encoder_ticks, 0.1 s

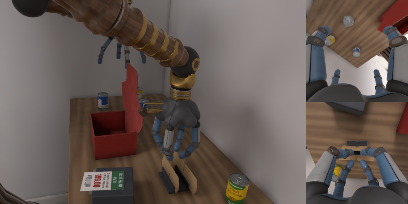R joints 50 58 -106 67 64 -66 -19, 694 -365 123, -1 0 -100, 68 73 -1, 35, tips 0 -28 179, 27 0 178, 0 27 178, -27 0 178. L joints -58 46 86 98 -46 -98 54, 646 207 284, 0 0 -100, 0 -100 0, 195, tips 0 110 179, 110 0 179, 0 -110 179, -110 0 179. Torso joints 690. Base. Camera 416 -928 532, 31 88 -37, 95 -31 6
2618,2706,843,2814,2775,1303,1829,35,0,-28,179,27,0,178,0,27,178,-27,0,178,1393,2570,3031,3167,1521,931,2662,195,0,110,179,110,0,179,0,-110,179,-110,0,179,690,0,0,2048

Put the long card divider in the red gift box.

2615,2698,845,2803,2762,1313,1847,36,0,-27,179,28,0,179,0,28,179,-28,0,179,1392,2570,3032,3169,1521,930,2662,195,0,110,179,110,0,179,0,-110,179,-110,0,179,690,0,0,2048
